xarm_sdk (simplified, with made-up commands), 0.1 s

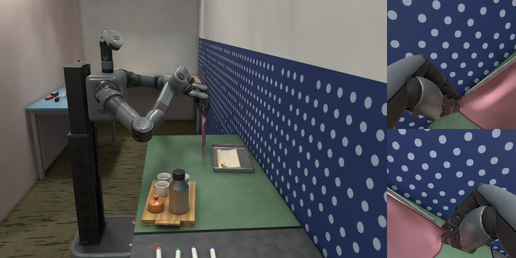R 572 -142 322, 20 -2 -98, 98 -8 20, 0, tips 17 37 124, 24 51 125, 6 46 124, -14 43 56. L 591 93 319, 20 -2 -98, -98 10 -20, 0, tips 15 -41 124, 24 -52 125, 6 -51 125, -14 -43 56. Base. Camera 428 -1707 736, 5 95 -31, 100 -5 2
right.set_servo_cartesian([572.1, -141.5, 321.9, 168.5, 0.0, 85.3])
right.set_gripper_position(0)
right.move_thumb(17.1, 36.6, 124.2)
right.move_index(23.8, 50.7, 125.0)
right.move_middle(5.6, 46.3, 124.3)
right.move_ring(-13.6, 42.8, 56.4)
left.set_servo_cartesian([591.3, 92.7, 318.5, -168.5, -0.2, -95.8])
left.set_gripper_position(0)
left.move_thumb(15.0, -41.3, 123.8)
left.move_index(23.9, -51.6, 125.3)
left.move_middle(5.6, -50.9, 124.5)
left.move_ring(-13.6, -42.8, 56.2)
base.move(0.0, 0.0, 0.0)

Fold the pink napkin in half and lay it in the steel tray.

right.set_servo_cartesian([572.0, -141.6, 321.9, 168.5, 0.0, 85.3])
right.move_thumb(17.8, 49.3, 119.5)
right.move_index(22.8, 43.5, 122.7)
right.move_middle(5.6, 42.0, 121.4)
right.move_ring(-13.4, 42.5, 56.6)
left.set_servo_cartesian([591.3, 92.8, 318.5, -168.5, -0.2, -95.8])
left.set_gripper_position(2)
left.move_thumb(18.5, -53.5, 119.6)
left.move_index(22.7, -43.3, 122.8)
left.move_middle(5.6, -46.7, 122.9)
left.move_ring(-13.4, -42.6, 56.4)
